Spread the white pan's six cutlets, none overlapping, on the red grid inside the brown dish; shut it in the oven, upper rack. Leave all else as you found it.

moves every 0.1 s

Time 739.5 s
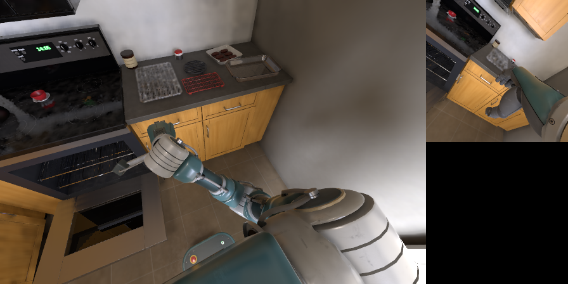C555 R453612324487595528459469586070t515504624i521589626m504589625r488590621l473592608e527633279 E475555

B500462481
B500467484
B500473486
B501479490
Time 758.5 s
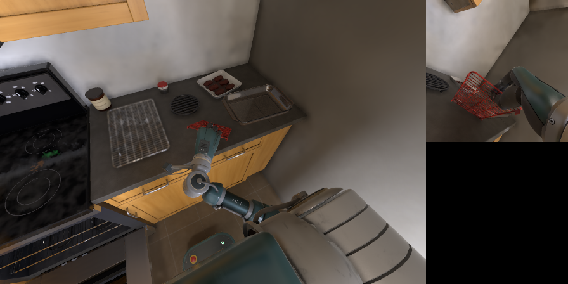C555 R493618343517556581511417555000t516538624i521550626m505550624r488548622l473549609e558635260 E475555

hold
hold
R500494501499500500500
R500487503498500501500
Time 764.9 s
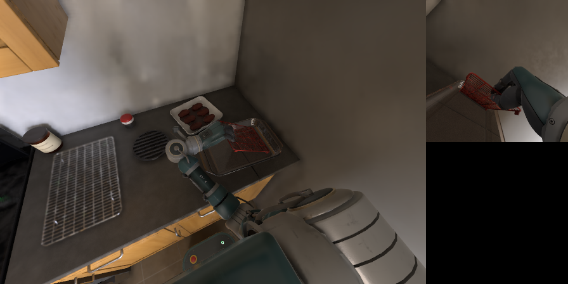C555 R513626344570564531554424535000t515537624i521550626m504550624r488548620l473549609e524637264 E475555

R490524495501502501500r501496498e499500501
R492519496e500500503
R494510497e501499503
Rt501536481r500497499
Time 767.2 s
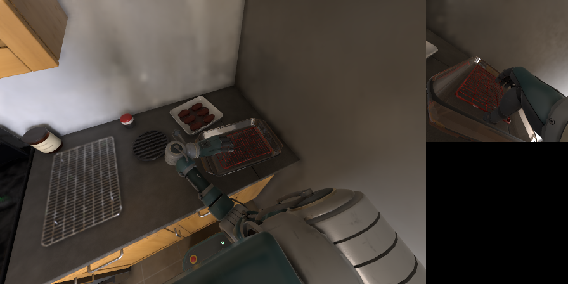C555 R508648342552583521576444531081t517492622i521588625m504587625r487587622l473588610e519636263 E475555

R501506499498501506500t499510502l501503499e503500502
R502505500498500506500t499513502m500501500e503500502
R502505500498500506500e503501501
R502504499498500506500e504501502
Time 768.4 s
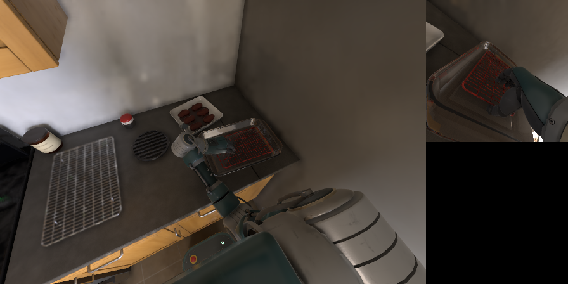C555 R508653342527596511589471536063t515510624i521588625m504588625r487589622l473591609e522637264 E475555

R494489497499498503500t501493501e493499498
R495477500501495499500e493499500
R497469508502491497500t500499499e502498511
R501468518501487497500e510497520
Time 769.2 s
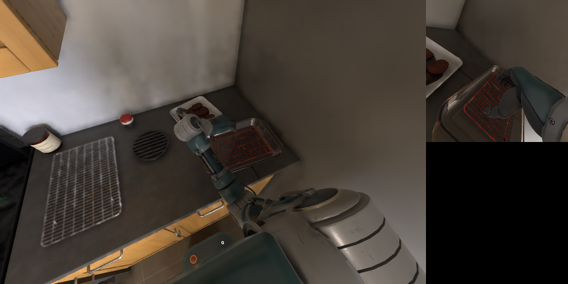C555 R507633356523596519574471561068t515505624i521588625m504588625r487589622l473591609e525635274 E475555

R500491507
hold
hold
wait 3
Rt500498501i499503501m500495499r500499500
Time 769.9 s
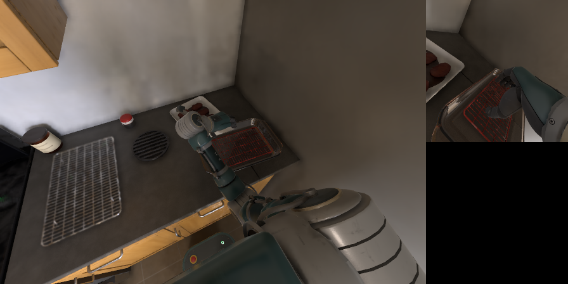C555 R508632357522596519573471562068t515505624i521588625m504588625r487589622l473591609e526634275 E475555

Rt500493501i497509501m500478490r500484496l500493502
Rt500488500i496513499m501459469r501460479l504467498
Rt500486498i495513497m502465459r502455455l507449477
Rm502480462r503472452l505460456
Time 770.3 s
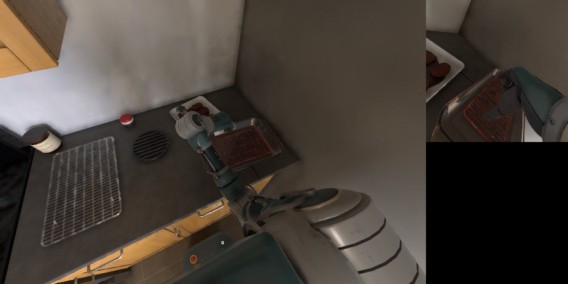C555 R508632357522596519573471562069t515491624i516603624m505546588r489543588l478545596e526634275 E475555

R499499499m501495480r501491468l502483458
Rm501499492l500499476
Rm500500497r500500497
Rr500500498
R499500499500499500500t500509502i500490502l500501497
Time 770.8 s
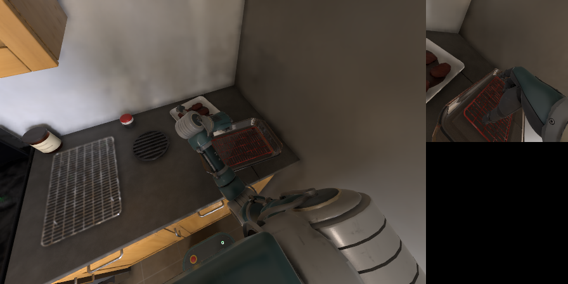C555 R508632357522596519573471562072t515488623i515605623m506544574r490540567l479538562e526634276 E475555

R497501502499495500500t500515502i500484501
R494502505499491500500t500515499i500483496
R489504510498485500500t500511494i500487489
R485506514497479500500t500510488i501488484
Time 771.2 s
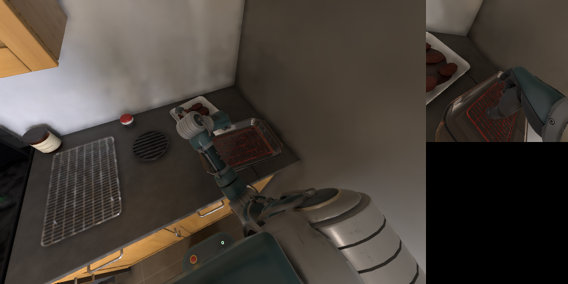C555 R505633360520596520565472571044t515505623i515585620m506544574r490540566l478539560e527634276 E475555

R484507516497477500500t501510485i501490488
R484508516497477501500t501510488i501490494e519498508
R483508516497476501500t501512493i501491498e527495516
R484507516497476501500t501510497i501494499e528493518
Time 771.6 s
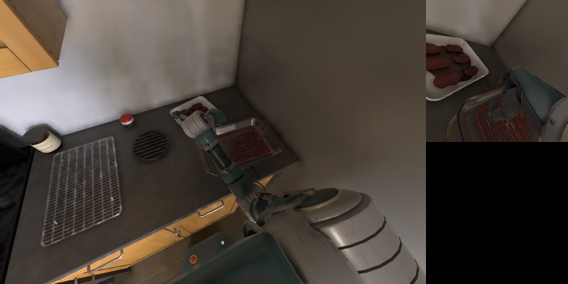C555 R498637367512597521538476589024t516518607i517571608m506544574r490540566l478539560e534633280 E475555

R484507516497476501500t501511499i501495500
R483507516497476501500t500504500i500499500
R483507516497476501500t500501499i501494498m500500499r500501499l501500498
R483507516497476501500t500497500i500497500m500500501r500500501l501500500
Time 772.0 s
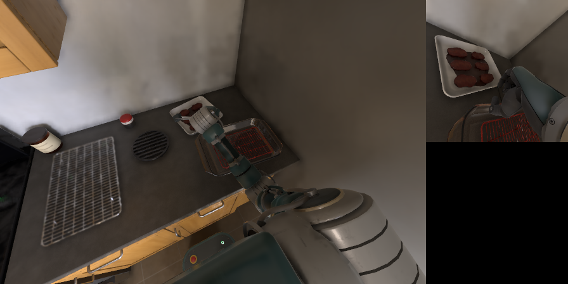C555 R492639373506598519511480597013t517527607i517567608m506544574r490540566l478539560e541631285 E475555

R484507516497476501500t500501500m500500501r500500501
R484507517497477501500t500502500i500498500m500500501
R484507517497477501500t501511496i502490495m500500497r500501498l500500498
R483508517497476500500t501502500i500501500m500500499r500501500l500500499
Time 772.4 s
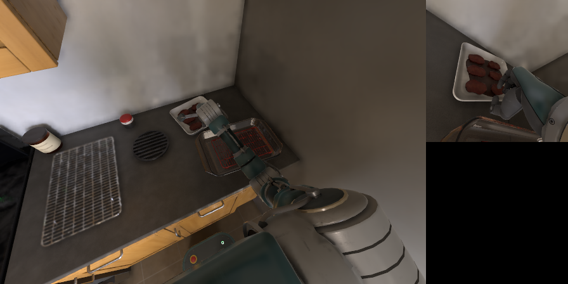C555 R484643381499599515475485596008t517530605i518561606m506544574r490540566l479539559e545627292 E475555

R483507517497476500500i499503502m500500501r500500501l500500501
R484506515497478501500m500500502r500500501l500500501
R488505511497483501500
R492503507499489501500
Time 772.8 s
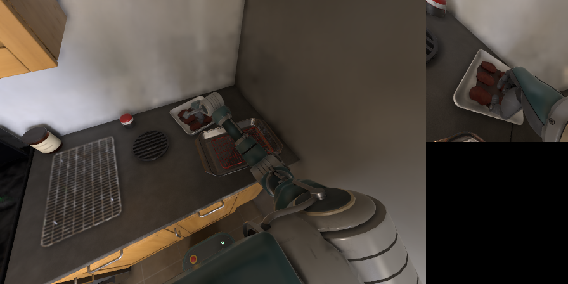C555 R478646387495599509447489584009t518530606i518564608m506543574r490541566l479539560e546621300 E475555

hold
R499499499500499500500
R500499498
hold
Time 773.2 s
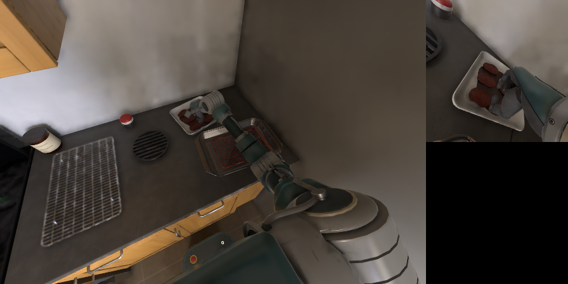C555 R478646388494599509444489582009t518529606i518564608m506543574r490541566l479539560e545620301 E475555

hold
hold
R494505499
R489512500500502500500
R485520500
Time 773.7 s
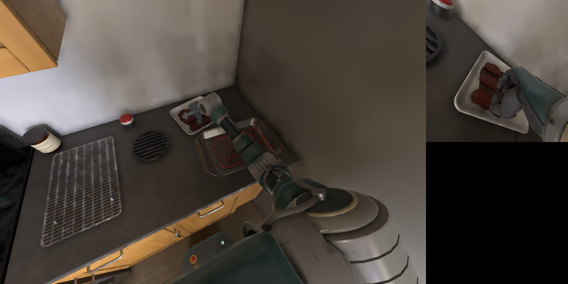C555 R475650388494599509445490583009t518529606i518564608m506543574r490541566l479539560e543620301 E475555

R486523500501502500500
R491521499
R497516498500501500500
R500508499
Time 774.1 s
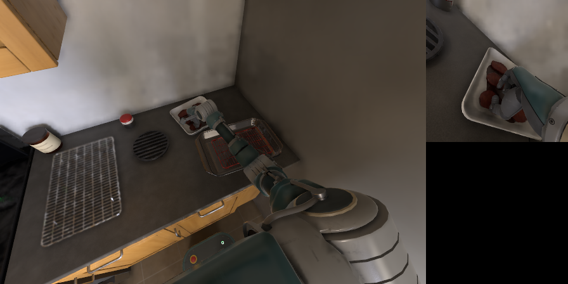C555 R472658388494599508446490584009t518529606i518564608m506543574r490541566l479539560e540622299 E475555

hold
hold
hold
R498501501
R495502505
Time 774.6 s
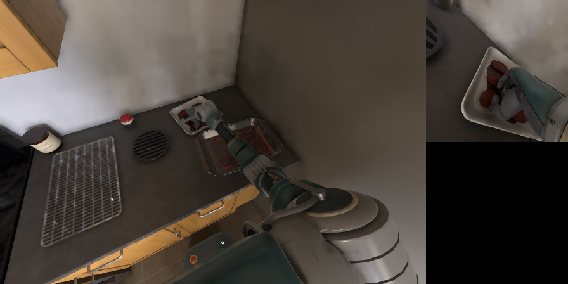C555 R471658389494599509447490584010t518529606i518564608m506543574r490541566l479539560e539622300 E475555

R492501510
R489501513
R490500512t499500500
R492500509
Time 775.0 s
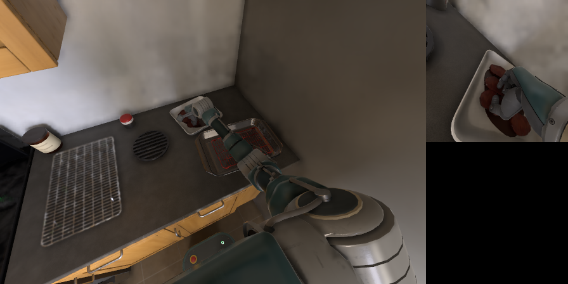C555 R468658394494599508447490584009t517529606i518564608m506543574r490541566l479539560e534619303 E475555

R496495505
R499490500
R504483495
R509480490499500499500
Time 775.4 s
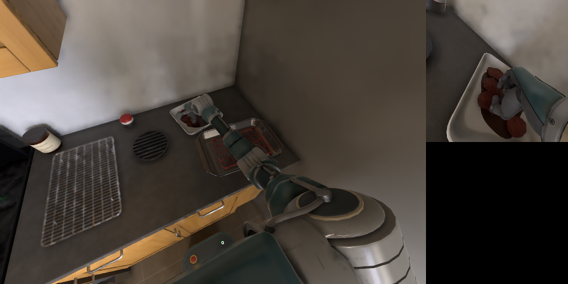C555 R468654394494599509446490584009t517529606i518564608m506543574r490541566l479539560e534618304 E475555

R516480485498500498500
R521484482497500498500
R518489484
R512492489498500499500
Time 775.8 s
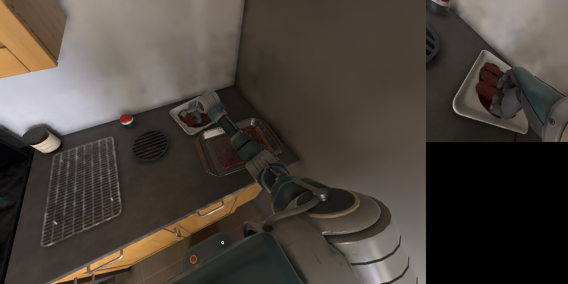C555 R476648388496600506446493584009t517529606i518564608m506543574r490541566l479539560e541619303 E475555

R505496494
hold
hold
hold
hold
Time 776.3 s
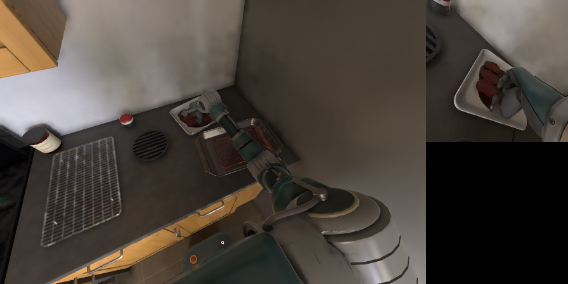C555 R477648388497600504446495584009t517529606i518564608m506543574r490541566l479539560e543619302 E475555

R496506498
R493515497500499500500
R491524496500498500500t501500500
R491527497500497500500
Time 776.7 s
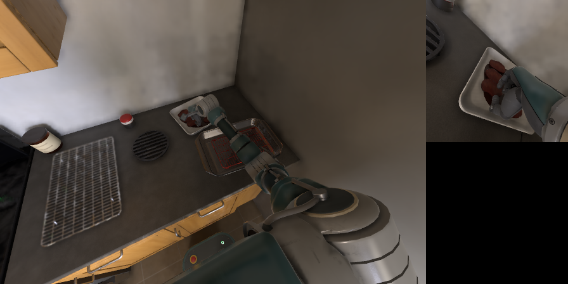C555 R474655387497600504445495583010t517529606i518564608m506543574r490541566l479539560e541620301 E475555

R494524497
R498517498
R500508498
hold
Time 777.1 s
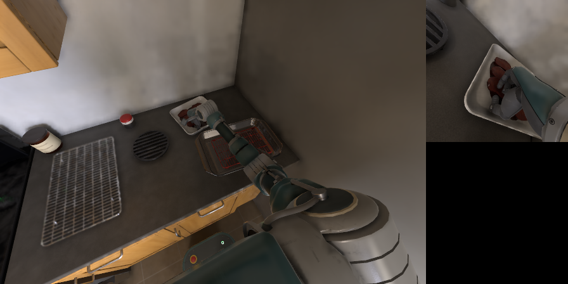C555 R473660387496600505444494582009t518529606i518563607m506543574r490541566l479539560e540621301 E475555

hold
R500505498i500502501
Rt500503500i500499501
R501505498t500505500i500497501
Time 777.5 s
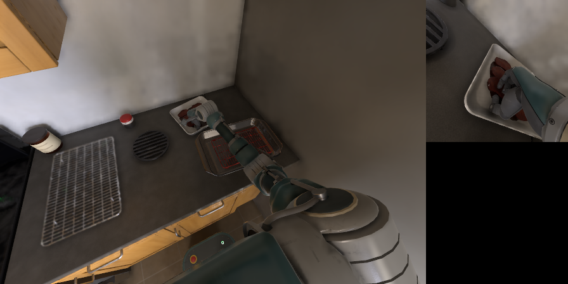C555 R473660388496600505444494582007t518531606i518563606m506543574r490541566l479539560e540621300 E475555

Ri500497502
Rt500503500i500497502
Ri500497502
Rt500502500i500502502
Rt500503500
hold
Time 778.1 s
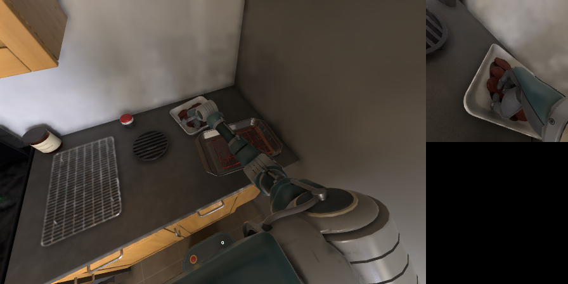C555 R473660388496600505444494582002t518536607i519561606m506544574r490541566l479539560e540621301 E475555

Rt500503500
Rt500503500
hold
Ri499501501
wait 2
Rt500499500i500502502
Rt500499499i500500501m500500499
Rt500502498i500497500m500500497r500500497l500500498
Rt500504497i500496499l501500497
Rm500500497r500500497
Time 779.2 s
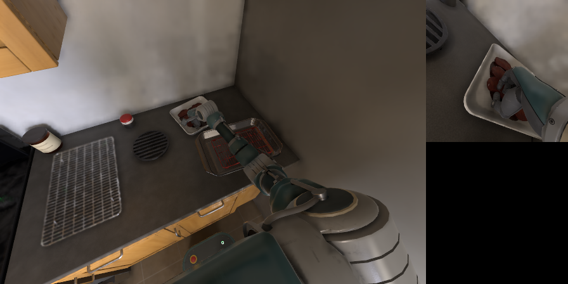C555 R473660388496600505444494582000t518538606i518561605m506544572r490541565l478539558e540621301 E475555

Ri500497500m500500497r500500497l501501497
R501503497t501503499m500500497r500500497
R501499497m500500497r500500497l501501498
R501494497m500500497r500500497l500500498
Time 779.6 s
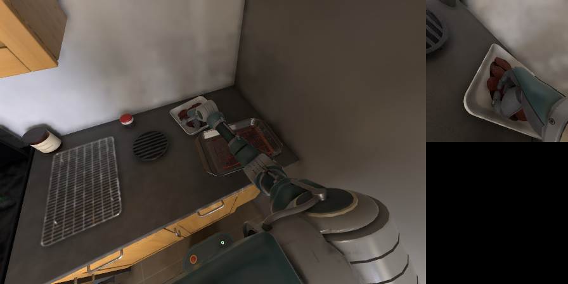C555 R473660388496600505444494582000t518539605i519559605m506544569r490541561l479540555e540621300 E475555

R500488498t500503499i500497500m500500497l500500498
R500482498m500500497r500501497l500500498
R501474495t500504498i500496499m500500497l500501498
R503469491500502500500m500501498
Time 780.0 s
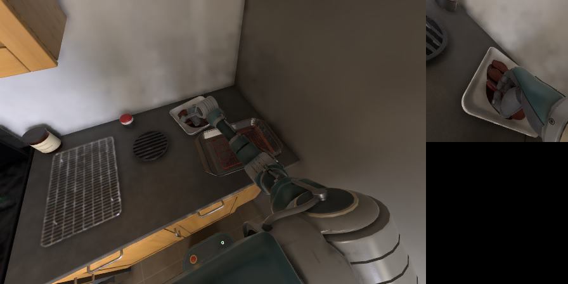C555 R473654386497600504444495582000t518541604i519558606m506544564r490541557l479540552e541620301 E475555

R504468487500506500500m500501498r500501499l500501499
R505472484499509499500i501497499l500501499
R504480485499509499500r499501499
R503486489499508499500t501503500i501496499r499501499
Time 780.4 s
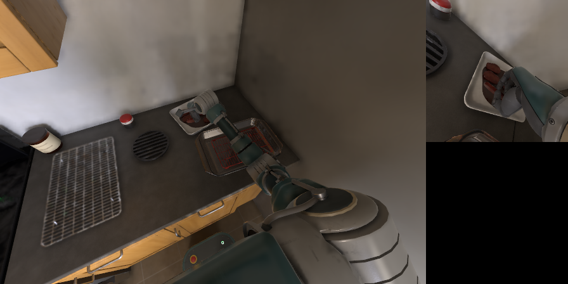C555 R475642381498600504452496588000t518542604i519557607m506545563r490542556l478542551e542621300 E475555

R502494493
Rt500504499
Ri500496498
R499499499t500504498
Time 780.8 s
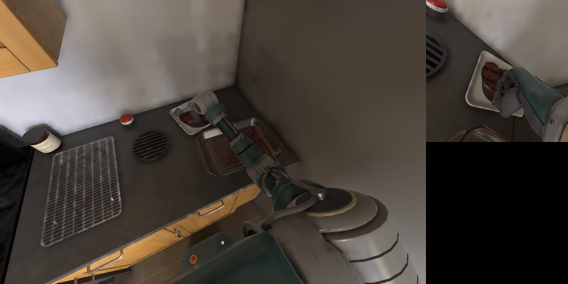C555 R476641380498600503456496590000t518542605i519557607m506545563r490543556l478542551e542622300 E475555

Ri501495498
hold
R501499498500501500500
R507496498500503500500t501505498
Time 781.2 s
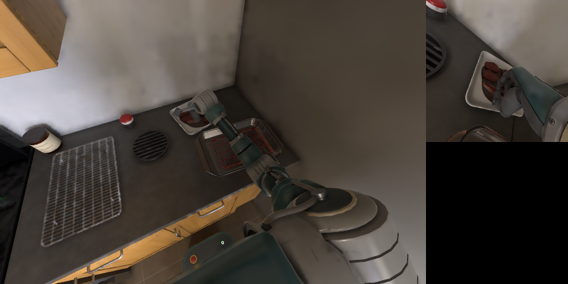C555 R476641380498600503456497590000t518542605i519556607m506545563r490543556l478542551e542621300 E475555

R516493497500506500500
R531488497500512500500
R543484496500517500500
R551482495500520500500
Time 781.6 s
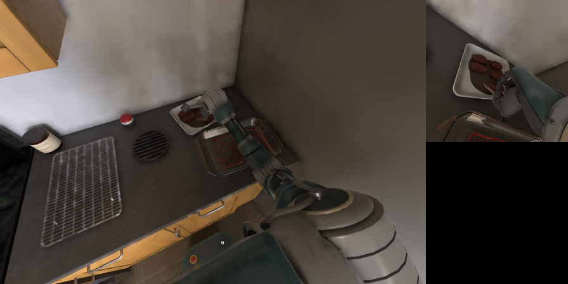C555 R490636379498600503474497596000t518543605i519556608m506545563r490543556l478542551e547622297 E475555

R553485495499520500500i500495497e525499493
R554490495499519499500
R555495495499519499500
R556499495499518499500
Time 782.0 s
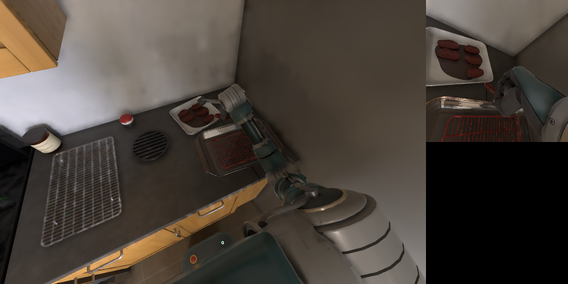C555 R509633378499600502497498600000t518543605i519556608m506545563r490543556l478542551e557623293 E475555

R556500495499518500500
R556500495499518500500
R556500495499518499500
R555500495499518499500
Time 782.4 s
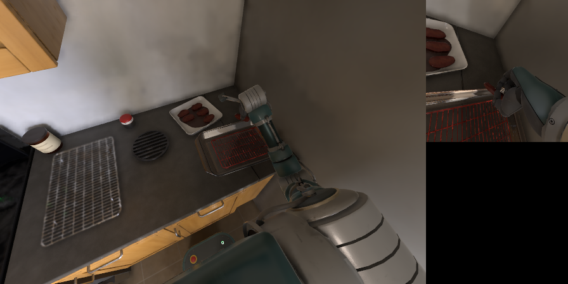C555 R535633376500600501526499597000t518543605i519556608m506545563r490543556l478542551e566623287 E475555

R553503495499517499500
R544516495500512499500
R532528495500507499500
R515534491
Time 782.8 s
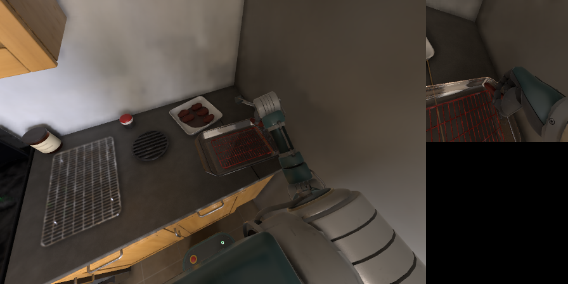C555 R552641375500600500540500591000t518543605i519556608m506545563r490543556l478542551e571624281 E475555

R501532487500501500500
R492526481
R489520477
R491514480t500501499i500498498m500500503r500499502l500499501
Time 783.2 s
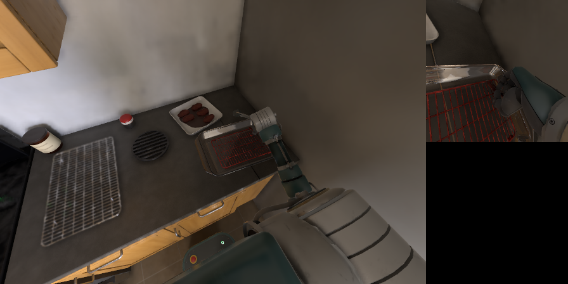C555 R549652367500600500541500591000t518543605i519556608m506545563r490543556l478542551e571627271 E475555

R494510486t500493501i500504500m500499506r500498506l501498505e502502489
R497505493t499487501i499508500m500499510l500499506
R498502496t500488501l501498507
Rm500500506r500500502
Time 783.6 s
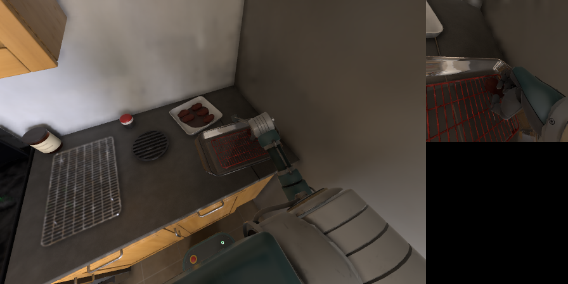C555 R548654365500600500541500591008t518530606i518564608m506543573r490541562l478539558e571628268 E475555

R498499497m500500502r500500502
Rr500500502
Rr500500502
Rr500500502
hold
R500497499r500500501
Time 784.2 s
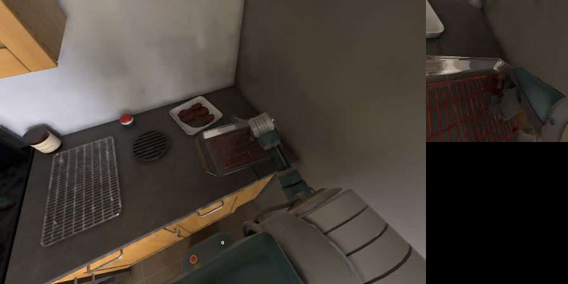C555 R548654365500600500541500591010t518529607i518565608m507543574r490540565l479539559e571628268 E475555

R500491500
R498483501
R488479505
R476478510
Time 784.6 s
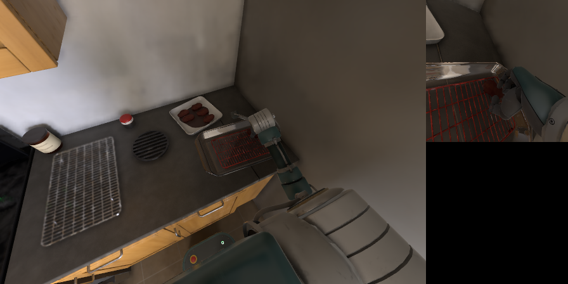C555 R547648366500600500541500591010t518529607i518565608m507543574r490540566l479539559e570628271 E475555

R461481516
R451486520
R445492521501495500500
R444495521501488500500
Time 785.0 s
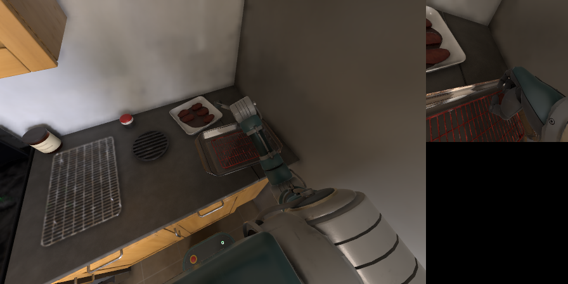C555 R531643372500600500540500592010t518529607i518565608m507543574r490540566l479539559e559627284 E475555

R443500521501479500500
R442504521501473501500
R442508522502469501500
R442508522502468501500
